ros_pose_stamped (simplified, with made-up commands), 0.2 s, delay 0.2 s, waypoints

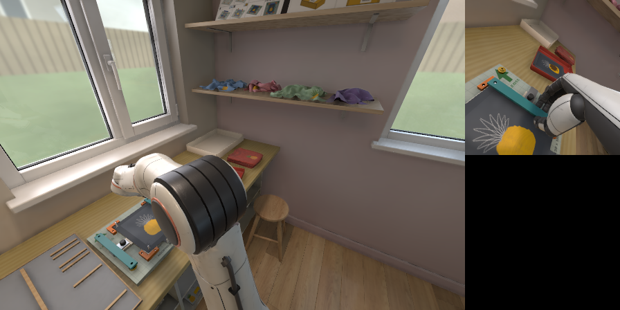R 611 -88 861, 1 1 -100, 33 -94 -1, 19, tips 21 46 176, 33 87 178, 8 86 178, -15 61 79, -31 60 72. Base. Camera 8 95 1452, 64 -59 -49, -68 -73 0
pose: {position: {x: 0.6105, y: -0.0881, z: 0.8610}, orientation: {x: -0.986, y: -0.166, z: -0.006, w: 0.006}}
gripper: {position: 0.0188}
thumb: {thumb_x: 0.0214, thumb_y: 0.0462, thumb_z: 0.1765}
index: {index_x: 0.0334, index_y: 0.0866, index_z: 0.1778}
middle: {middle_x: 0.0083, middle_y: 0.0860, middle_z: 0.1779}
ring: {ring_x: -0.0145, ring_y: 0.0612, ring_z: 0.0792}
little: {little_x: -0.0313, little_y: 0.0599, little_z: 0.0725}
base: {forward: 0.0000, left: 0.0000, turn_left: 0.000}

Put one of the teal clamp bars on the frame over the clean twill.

pose: {position: {x: 0.6103, y: -0.0875, z: 0.8580}, orientation: {x: -0.987, y: -0.162, z: -0.002, w: 0.007}}
gripper: {position: 0.0044}
thumb: {thumb_x: 0.0246, thumb_y: 0.0744, thumb_z: 0.1661}
index: {index_x: 0.0317, index_y: 0.0720, index_z: 0.1729}
middle: {middle_x: 0.0077, middle_y: 0.0714, middle_z: 0.1718}
ring: {ring_x: -0.0148, ring_y: 0.0617, ring_z: 0.0788}
little: {little_x: -0.0302, little_y: 0.0589, little_z: 0.0731}
base: {forward: 0.0004, left: -0.0005, turn_left: 0.000}
